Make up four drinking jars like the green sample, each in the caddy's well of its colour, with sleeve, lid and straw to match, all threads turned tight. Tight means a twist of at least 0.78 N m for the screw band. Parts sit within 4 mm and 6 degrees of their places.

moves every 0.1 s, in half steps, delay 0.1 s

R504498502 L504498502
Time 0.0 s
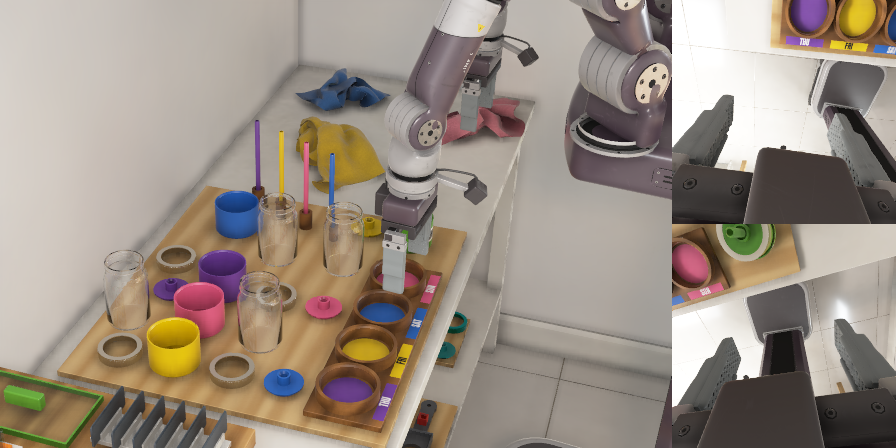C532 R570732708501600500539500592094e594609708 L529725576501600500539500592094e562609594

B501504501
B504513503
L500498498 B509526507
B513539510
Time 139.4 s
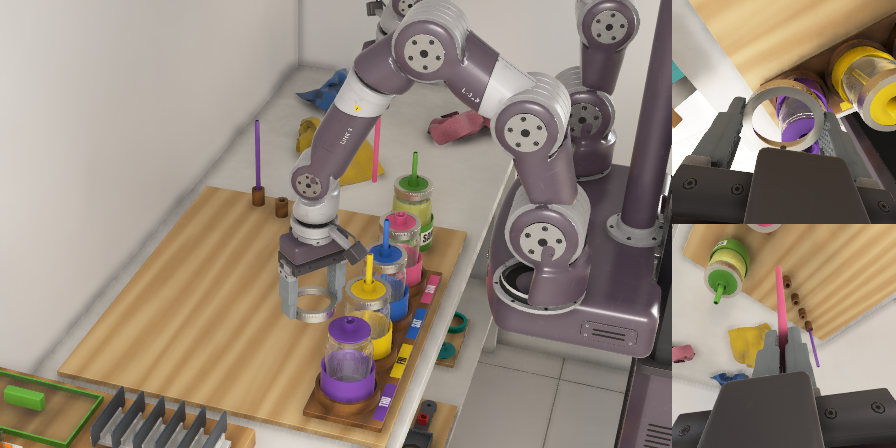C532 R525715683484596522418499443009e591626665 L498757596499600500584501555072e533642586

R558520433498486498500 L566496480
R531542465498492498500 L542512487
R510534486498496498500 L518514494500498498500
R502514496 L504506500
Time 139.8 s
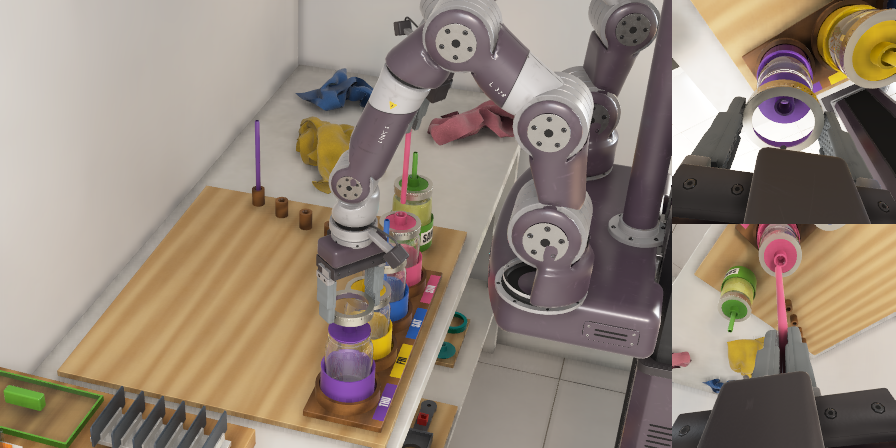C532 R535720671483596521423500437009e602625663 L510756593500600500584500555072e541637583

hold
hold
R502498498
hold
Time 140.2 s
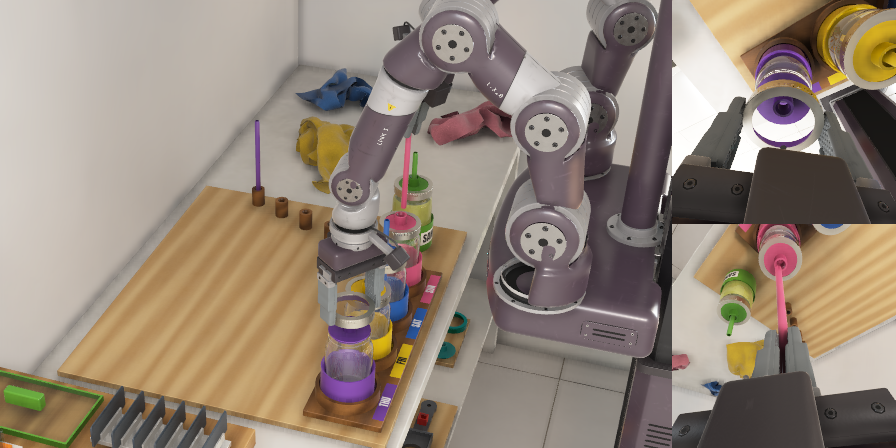C532 R535720671484597520423500436009e602625663 L510757593500600500583500555072e541637583

R498502500 L500500500
R496510498500502500500 L500504500
R496522498 L500508500
R498538498e466498497 L502512498
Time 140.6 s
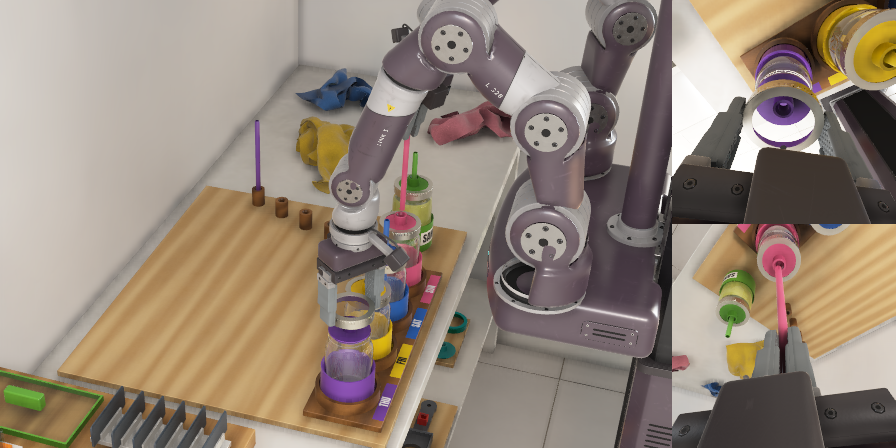C532 R534722671484597520422500437009e600625663 L510757593500600500583500555072e541638583

R500556498 L502514498
R500572498 L500516500500502502500
R500580498 L500516500
R500580498 L502516500
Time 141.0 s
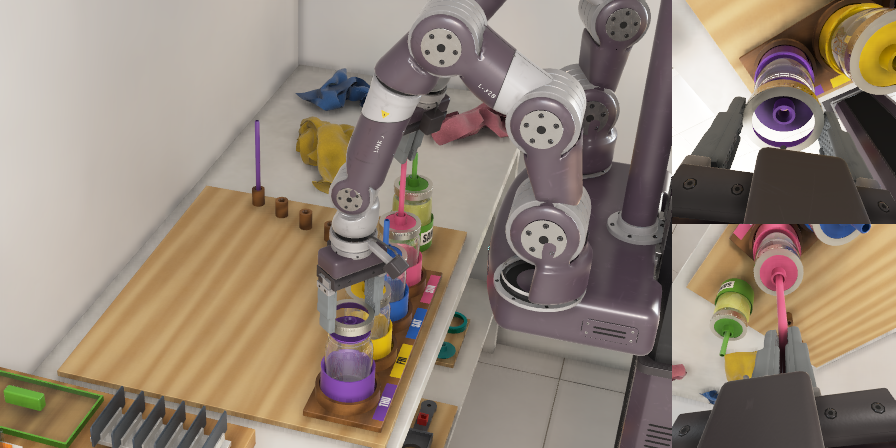C532 R534735671484597520422501437009e591627662 L510761593500600500584500555072e538639584

R502578496 L502516500
R502572496498498502500 L502516500
R502562498 L502514500
R502550498 L502512500
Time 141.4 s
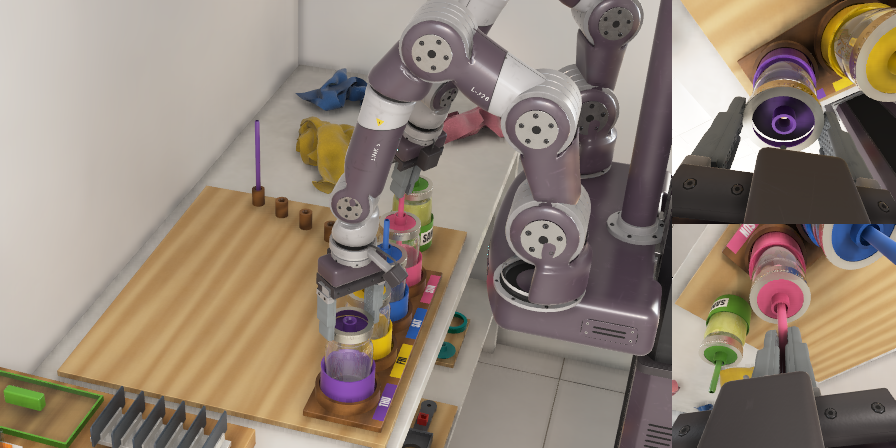C532 R534751670484597520422500437009e579634661 L510764593500600500584500555072e535641585

R502536498 L502508500
R502522498 L502504500
R502510500500500502525 L502502500500500500514
R502502500
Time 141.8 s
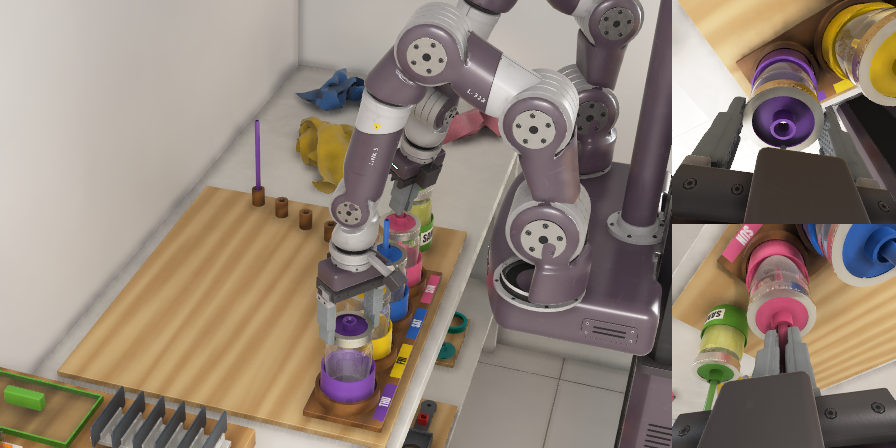C532 R534758670484597520422500437009e575640661 L510766593500600500584500555072e534643586

R502502500500500500500
hold
hold
hold
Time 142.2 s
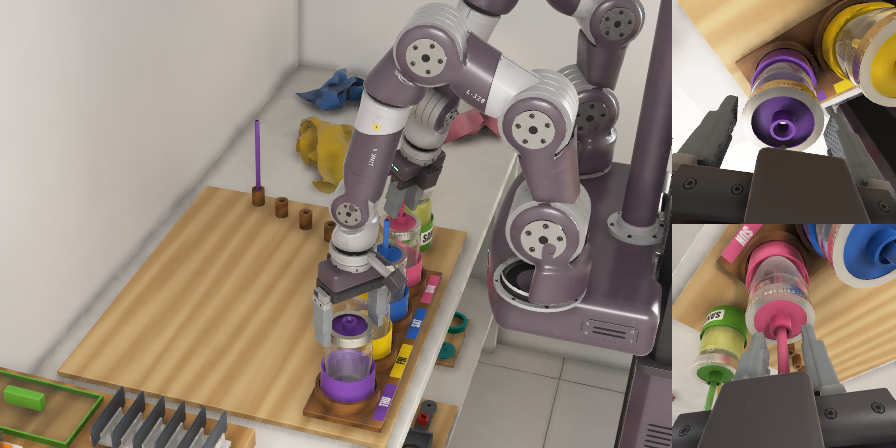C532 R534758670484597520422500437034e575640661 L510766593500600500584500555086e533643586

L500482500
L498452500
L482440504504492512500
L458448507509478530500
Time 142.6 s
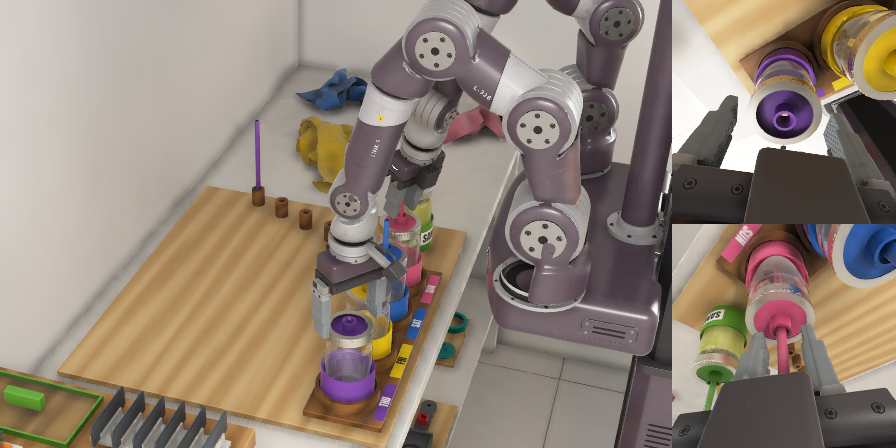C532 R534758670484597520422500437034e575640661 L509760593499600501583501555086e536640585

R502486500 L440464507517468546500
R500464500 L434476502521466553500
R500438500 L434484498525464553503
R502416500 L434488494527464553500
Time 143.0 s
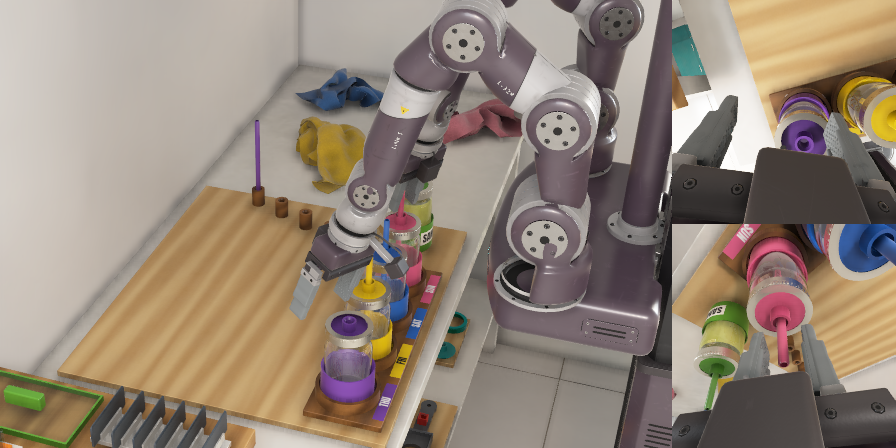C532 R534754670483597520422500437034e576638661 L497754594466594509566517573086e544636582

R498408484500488496500 L434488492529466553500
R489414456500470492500 L436490489531468553500
R480436426498454490540 L433492476525478541500
R472460405498446488540e504492492 L423496460516496518500e449526465
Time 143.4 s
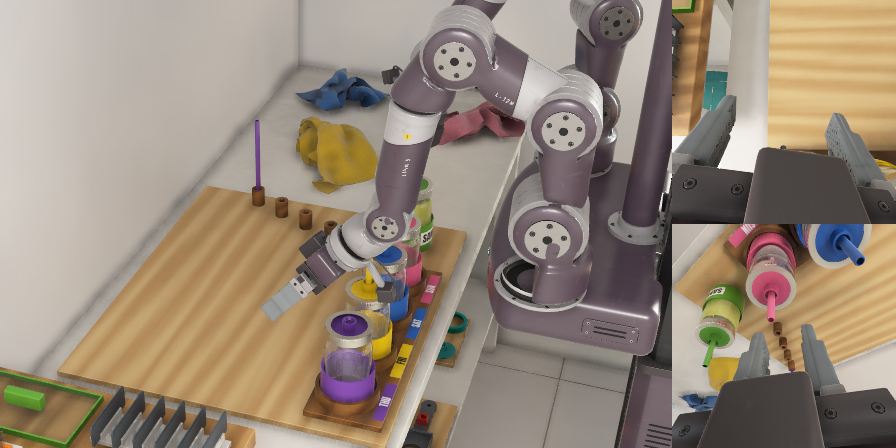C532 R532736664483597517432501427034e586627661 L483752593433573515540519590089e541642581

R468480395498444488540e494506488 L431500440510516498500e448508435
R470494397498448488516e490514488 L460502419508532486500e450496407
R472500399496452490500e488516488 L496502406512538484500e463496389
R472502395496452490500 L536500405522536497500e483512374
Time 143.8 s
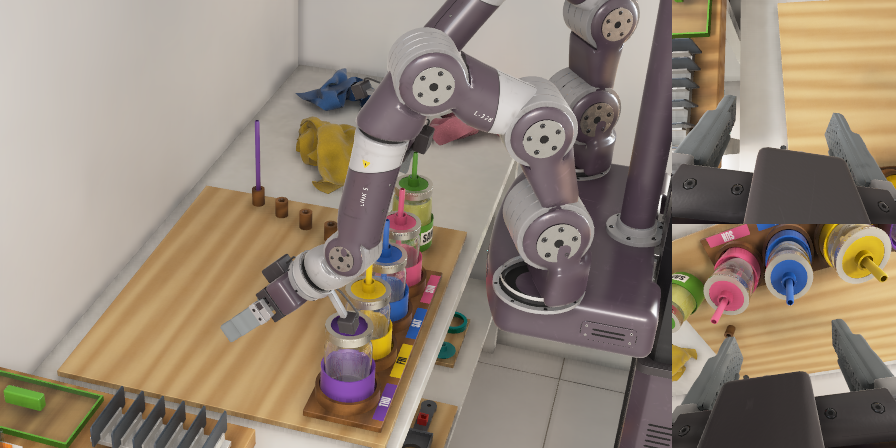C532 R526732644486598510465505407089e585629657 L471752579438573530552510585089e531645568

R471506391498452490500 L568498418532532513500
R471508391498454490500 L579492440535522529500
R470512393496456490500 L587494472533516533500
R470518395496456492500 L602496522523524525500
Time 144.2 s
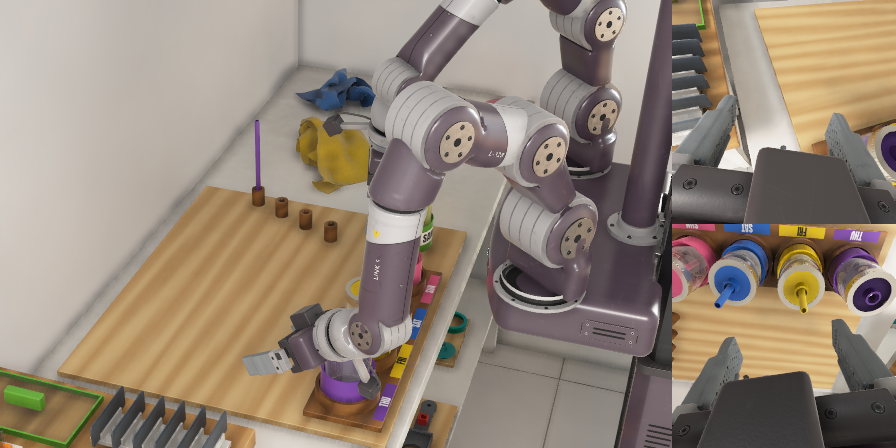C532 R520733622491599506498506400089e575634647 L484752563439556556567499574089e530650542

R470528399496458492500 L617504563516534514500
R472542405496462492500 L618514585516534514500
R476558415496466492500 L604532584518528514500
R482574432496472494500 L578566570512518512500
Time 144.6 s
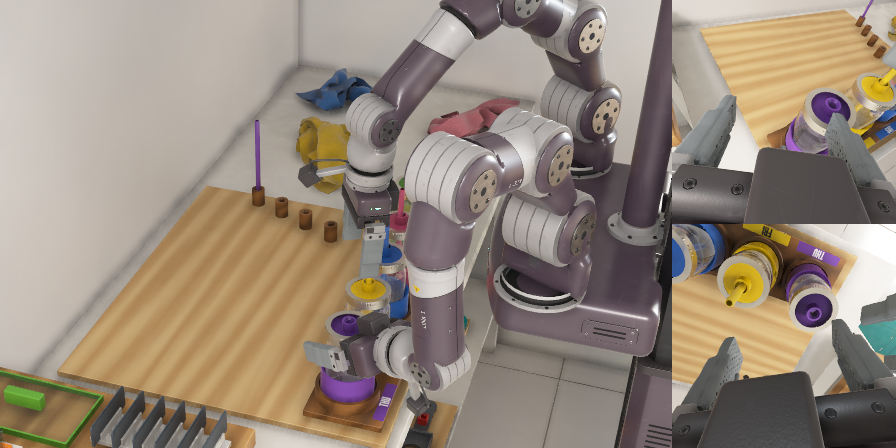C532 R514740601497600502526503404089e564643635 L507753575446540574581499559089e535659529

R487582452496478496500 L553590553506510506500
R495570474496486498500 L527588531e481610474
R498548492 L512564514
R502524500498498500500 L506532506
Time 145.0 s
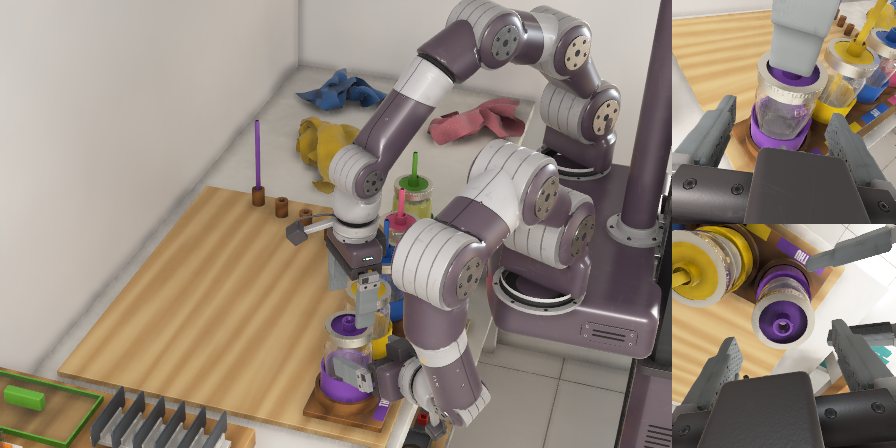C532 R511755592500600501539500408089e556655627 L516770583449533580584500554089e532683521

L504508502
hold
hold
R500508502 L492504518
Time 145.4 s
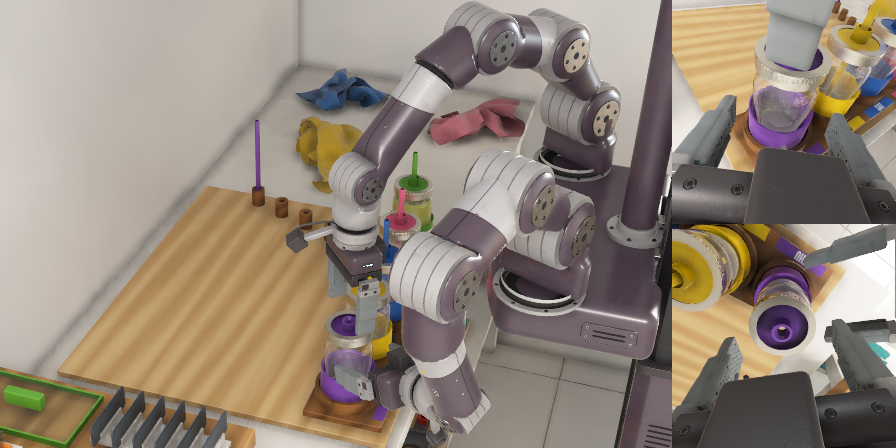C532 R511757592500600500540500408089e555657626 L516773584450534579584500554089e532688520

R500518504500502500500 L481512536
R500532504 L473518547500502500500
R500540504 L471518549
R500534502 L477514541
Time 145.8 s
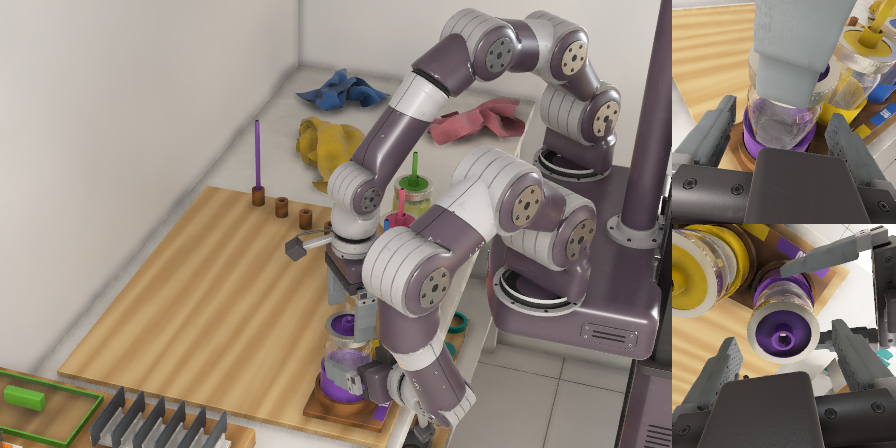C532 R511762593500600500539500408089e554660625 L512776591451534580585500553089e524691527

R502520500500500502470 L487510528500498502475
R504508500 L496504514
hold
hold
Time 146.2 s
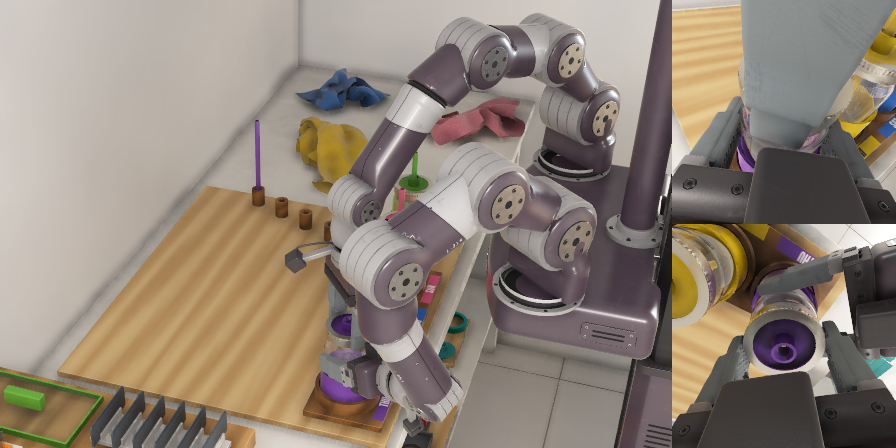C532 R511766593500600500539501408072e553663624 L509778595450534580585500553074e518694535

R502500500498504500500
R502500500498528500500
R502500500498556500500
R502500500498584500500
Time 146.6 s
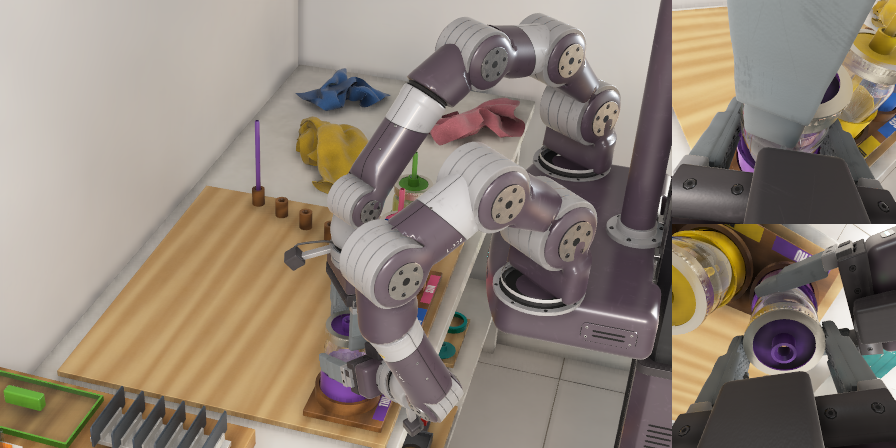C532 R511766593500600500527500404072e552663624 L509778595450534580585500553074e518694535

R502500500498604500500
R502500498496612502500
R502500498496614502500
R502502498496616502500
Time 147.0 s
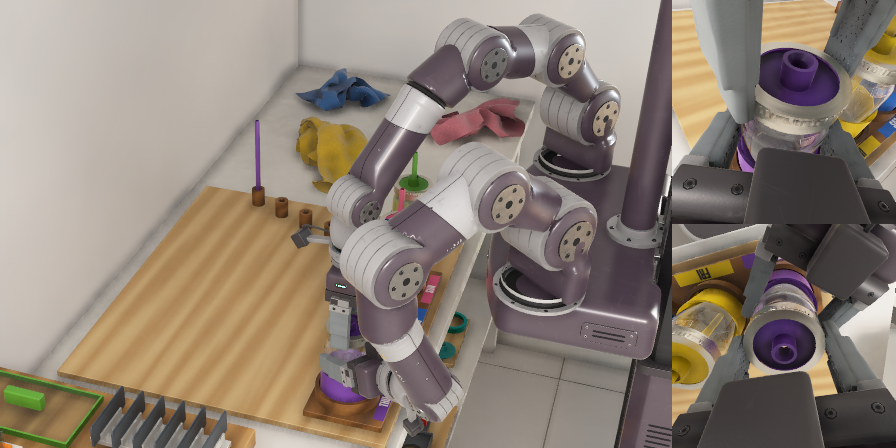C532 R511766593500600501456501410072e552663624 L509778595450534580585500553074e518694535

R502502498496616502500
R502502498496614502500
R500502498496614504500
R500502498496616504500
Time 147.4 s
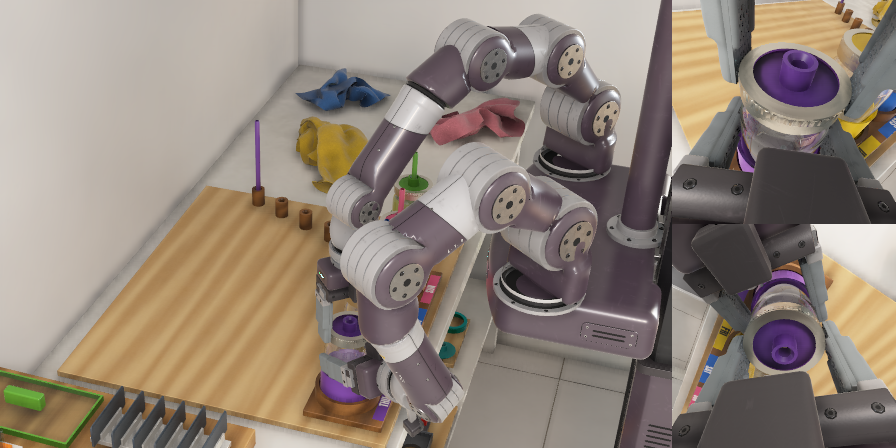C532 R511766593501600501404501471072e552663624 L509778595450533580585501553074e518694535

R500502498496616504500
R500502498498616504500
R500502498498614504500
R500502498498614504500
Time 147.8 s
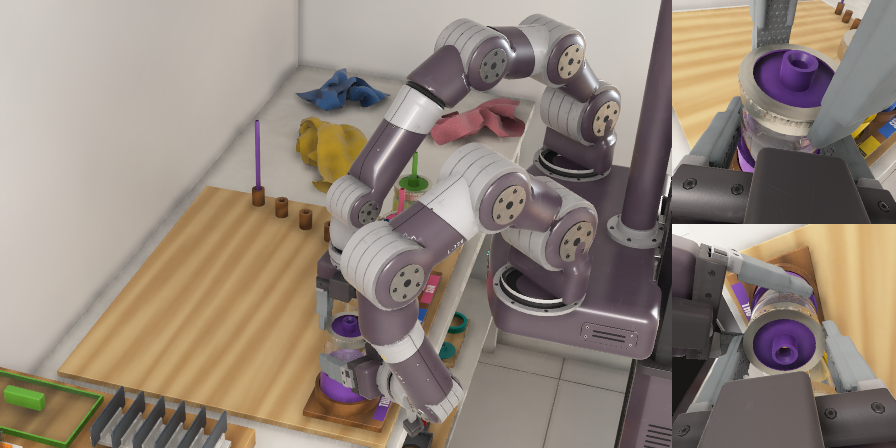C532 R511767593501600500414501551072e552663624 L509778595450533580585500553074e518694535

R500502500500616504500
R500502500500616504500
R500502500500616504500
R500502500500614502500
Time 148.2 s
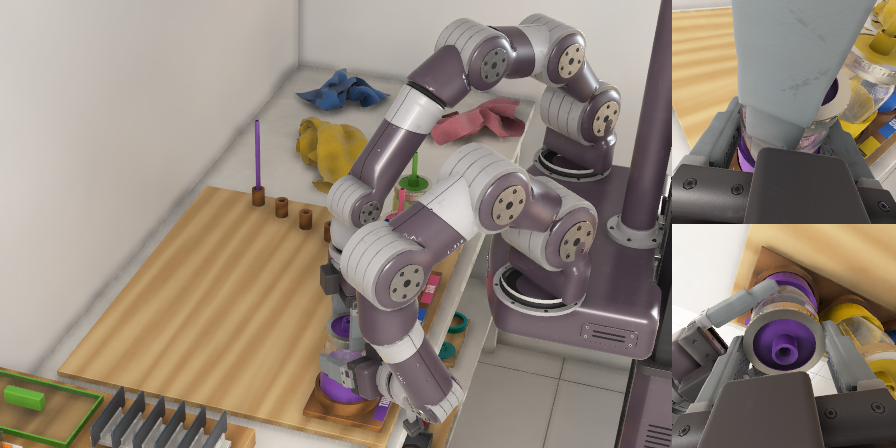C532 R511767593501600500480501598072e552663624 L509778595450533580585500553074e518694535

R500502502500616502500
R500502502500614502500
R500502502500614502500 L502498504498502500500
R500502500500614500500
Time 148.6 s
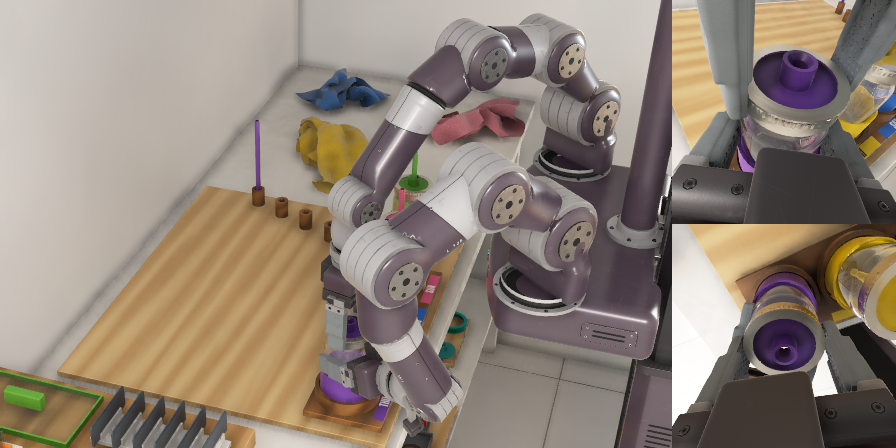C532 R511767593500600500558500581072e552663624 L509778595450534580585500553074e518694535

R502502500498616500500
R502502500498616502500
R502502500498614502500
R502502500498612502500
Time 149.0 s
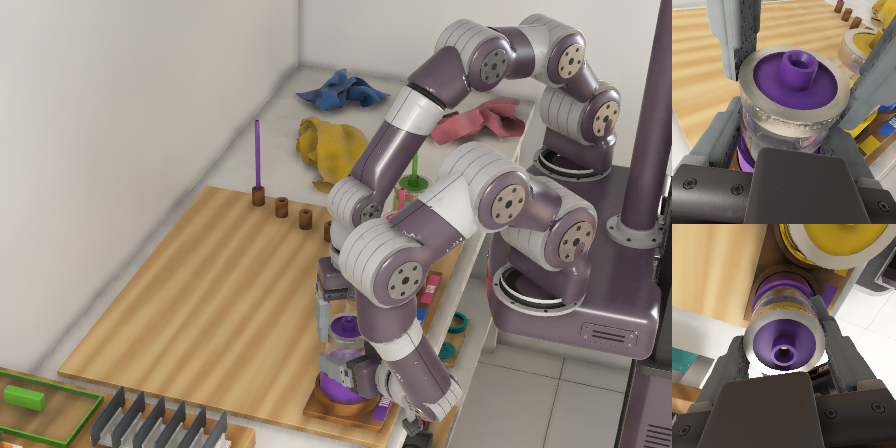C532 R511767593500600500599500513072e552663624 L509778595450534580585500553074e518693535

R502502500498604502500
R502502500498588502500 L502498502
R502502500498570502514
R502502500498542502500
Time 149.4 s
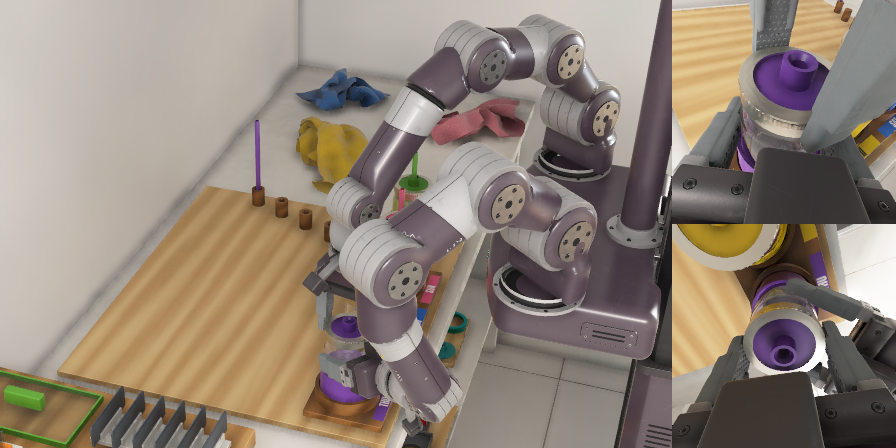C532 R511767593500600501585500447072e552664624 L509778595450534580585500553074e518694535

hold
hold
hold
hold
R502498500500474500500
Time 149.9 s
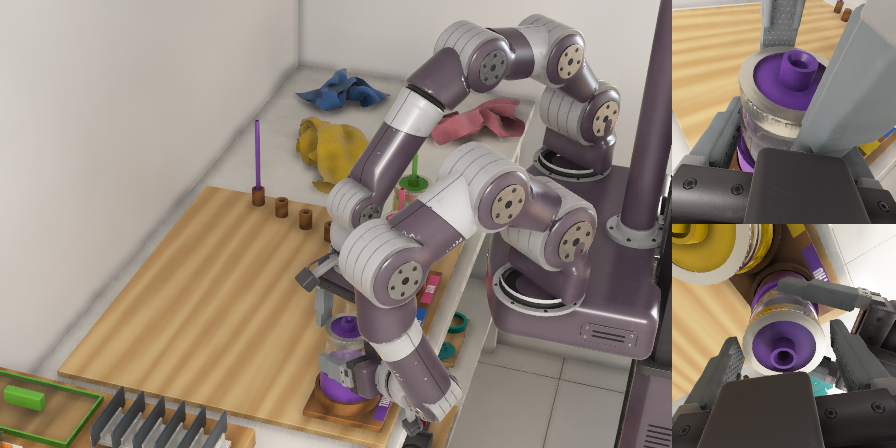C532 R511768593500600500578500437086e552664624 L509778595451534580585500553074e518693535

R502498502500446500500
R504498502500420500500
R502496502500402500500
R502496502502394500500
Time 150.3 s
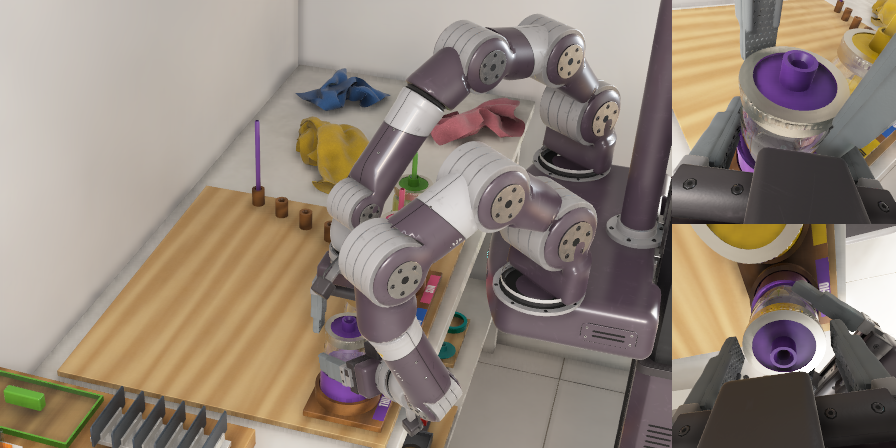C532 R511768593500600500597500475086e552664624 L509778595450534580585500553074e518693536

R502498502502392500500
R504498500502392500500
R502498500500390500500
R502498502500392500500
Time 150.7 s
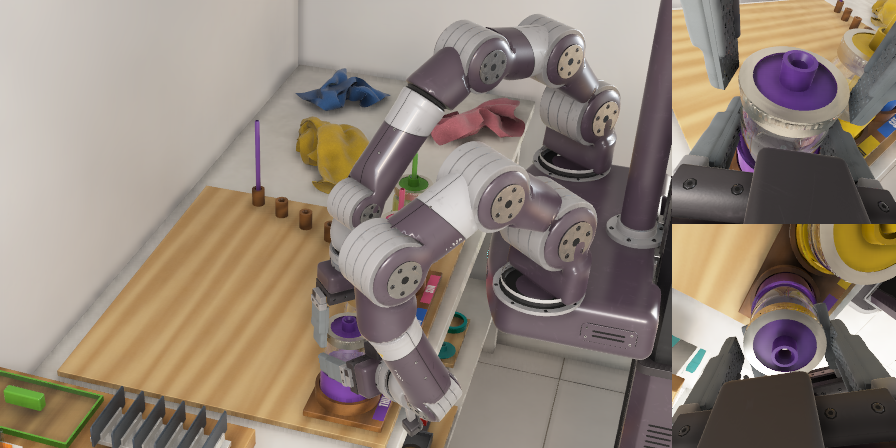C532 R511768593500600500586500551086e552664624 L509778595451534580585500553074e518693536

R502498502502392500500
R502498502502392500500
R502498500502392500500
R502498502502392500500
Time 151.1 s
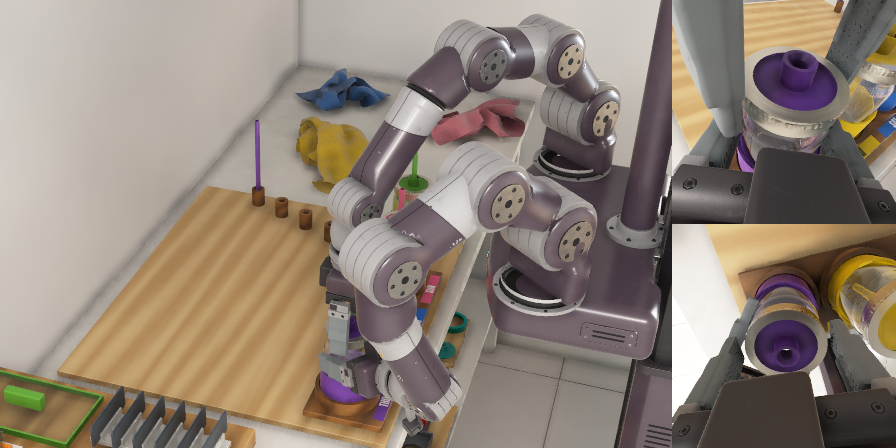C532 R511768593500600500524500597086e552664624 L509778595450534580585500553074e518693536

R504498502502392500500
R502498502502396500500
R504498500502402500500
R504498500500418500500
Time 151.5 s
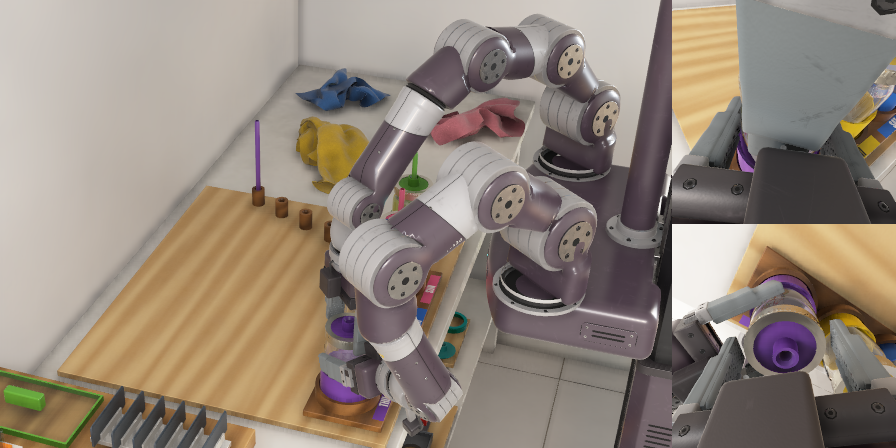C532 R511768593500600500451500587086e552663624 L509778595450534580585500553074e518694535

R502498502500436500474
R504498502500462500500
hold
hold
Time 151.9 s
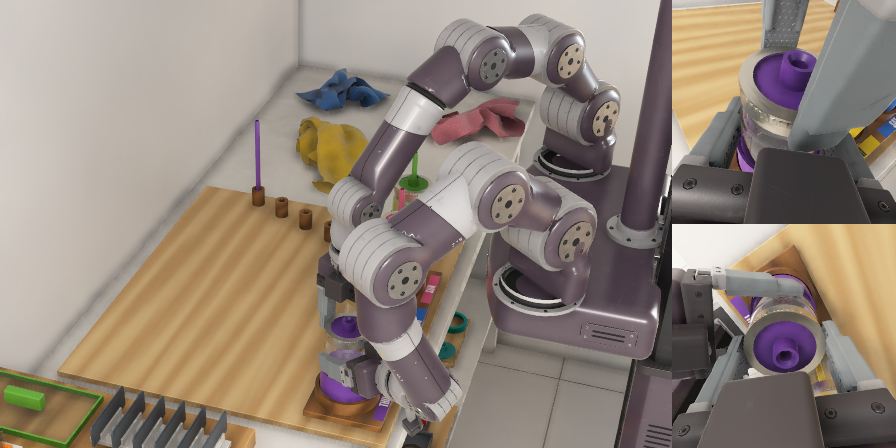C532 R511767593500600499421500561072e552663624 L509778595450534580585500553074e518693535

R504498500500506500500
R504498500500528500500
R502498500500554500500
R502498500498582500500
